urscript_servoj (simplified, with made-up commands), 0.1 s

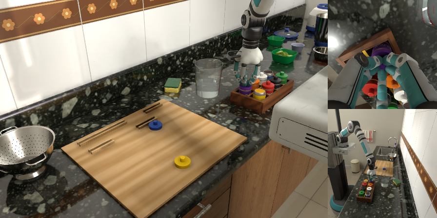R joints 36 52 92 0 36 44, 525 -334 944, 0 0 -100, 17 -98 0, 10, tips 0 -12 146, 12 -4 146, 8 10 146, -8 10 146, -12 -4 146. Torso joints 843. Base. Camera -30 664 1463, 63 -60 -50, -70 -71 -3
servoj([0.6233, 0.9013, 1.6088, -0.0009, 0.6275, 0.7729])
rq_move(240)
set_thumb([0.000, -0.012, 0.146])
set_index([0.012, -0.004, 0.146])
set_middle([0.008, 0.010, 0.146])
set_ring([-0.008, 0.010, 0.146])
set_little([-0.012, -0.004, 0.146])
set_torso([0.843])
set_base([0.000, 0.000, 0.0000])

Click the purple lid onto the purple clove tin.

servoj([0.6225, 0.9249, 1.5991, -0.0022, 0.6179, 0.7746])
rq_move(255)
set_thumb([0.000, 0.002, 0.136])
set_index([-0.009, 0.003, 0.131])
set_middle([-0.005, -0.008, 0.131])
set_ring([0.005, -0.007, 0.132])
set_little([0.008, 0.003, 0.132])
